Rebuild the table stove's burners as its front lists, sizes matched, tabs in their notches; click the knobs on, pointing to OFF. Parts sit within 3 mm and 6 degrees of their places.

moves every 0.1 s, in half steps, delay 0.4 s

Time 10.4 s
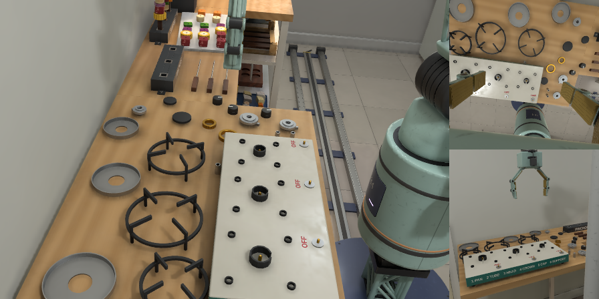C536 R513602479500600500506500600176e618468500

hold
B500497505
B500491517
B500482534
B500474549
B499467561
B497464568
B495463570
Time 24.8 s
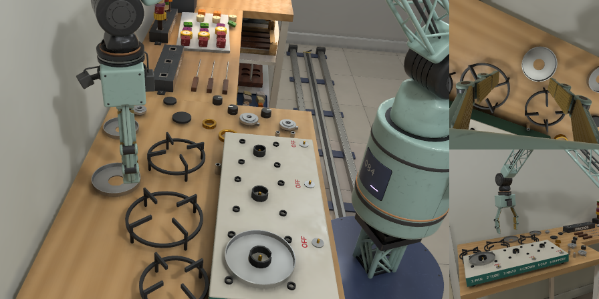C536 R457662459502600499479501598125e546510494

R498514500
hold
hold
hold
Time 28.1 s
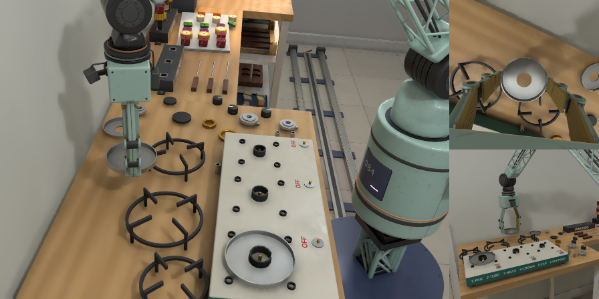C536 R462660463498600500479500598113e550507496

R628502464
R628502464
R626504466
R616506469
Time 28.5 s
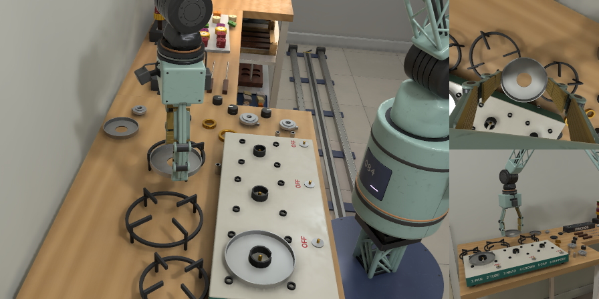C536 R488657456497600500479500598113e568494494

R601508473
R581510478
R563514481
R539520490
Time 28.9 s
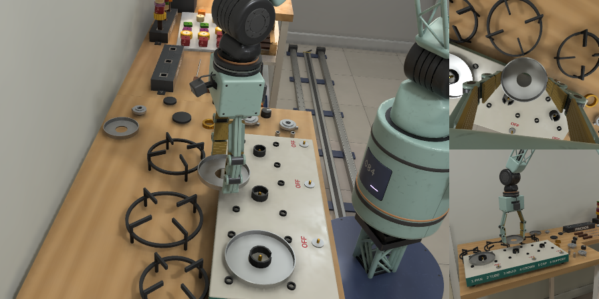C536 R515657448497600500479499598113e583486491

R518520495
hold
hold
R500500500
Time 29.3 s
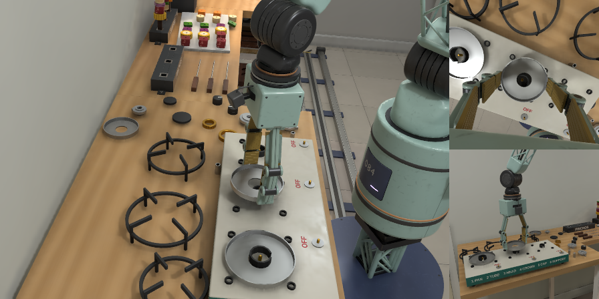C536 R531659444499600500479499598113e592483488

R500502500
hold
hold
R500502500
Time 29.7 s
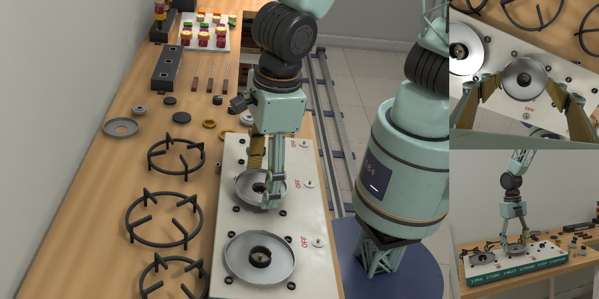C536 R532661444500600500479500598113e591484487

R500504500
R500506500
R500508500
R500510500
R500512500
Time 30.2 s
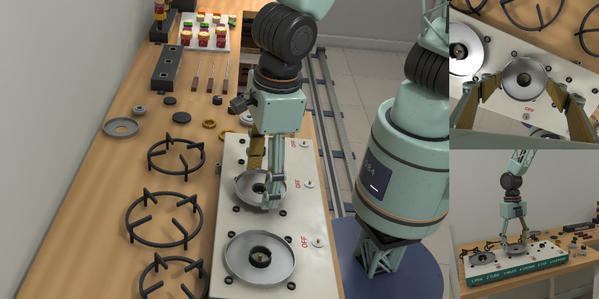C536 R532662444500600500479500598113e591484487

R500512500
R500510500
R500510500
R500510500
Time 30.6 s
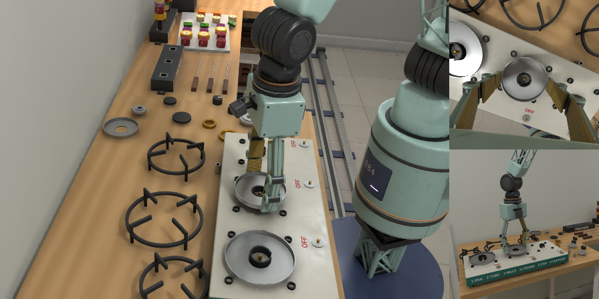C536 R532664444500600500479500598113e589485486

R500510500
hold
R500500500
hold
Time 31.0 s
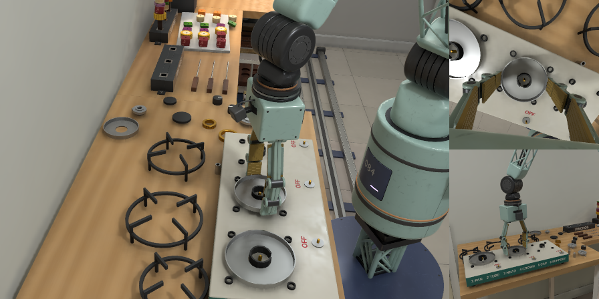C536 R532666444500600500479500598113e588486485

hold
hold
hold
hold
R500500500500500500513
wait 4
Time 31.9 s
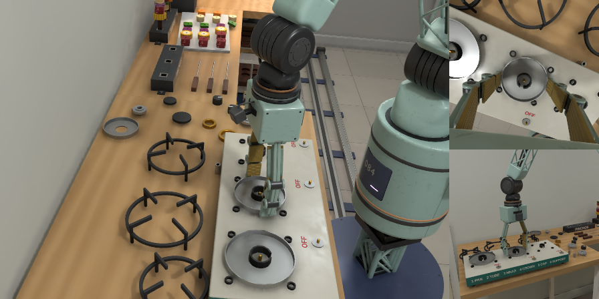C536 R532667444500600500479500598112e587486485

hold
R500482500
R498466504500500500481
R479462519
R454472538500502500500
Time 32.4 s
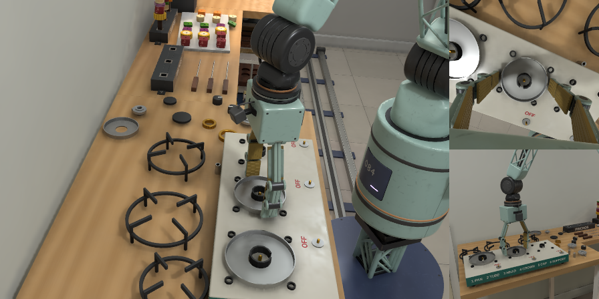C536 R532667444500600500479500598126e587486485

R431482559500502500500
R416488572500502502500
R404494582502504504500
R400498587502504504500
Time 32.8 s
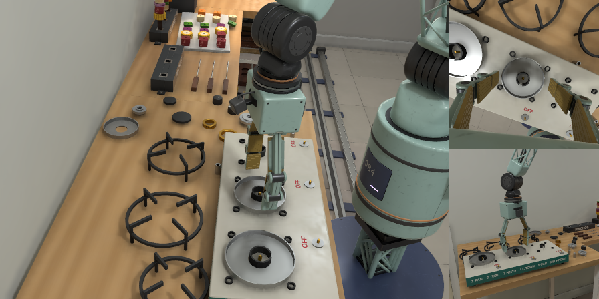C536 R530661445499600500479500598125e590484488

R398500589502504504500
R398500589
R398502589504504506500
R398502589
